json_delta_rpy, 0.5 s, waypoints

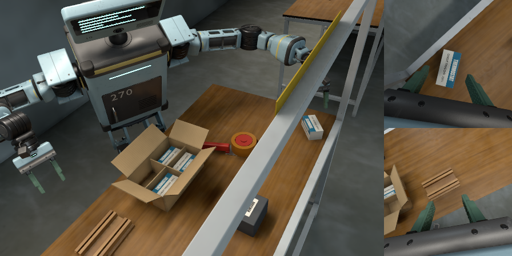R 441 -387 254, 49 14 -86, 27 -96 0, 58. L 490 663 135, 31 -4 -95, -41 -91 -9, 78. Base. Camera 1227 -211 967, -71 29 -65, 45 89 -10

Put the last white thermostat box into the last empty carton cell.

{"right": {"position": {"x": 0.4, "y": 0.0, "z": 0.0}}, "left": {"position": {"x": 2.9, "y": -1.4, "z": -84.2}, "rotation": {"roll": -1.6, "pitch": 9.3, "yaw": -0.5}}, "base": {"forward": 0.2, "left": -0.1, "turn_left": 0.0}}
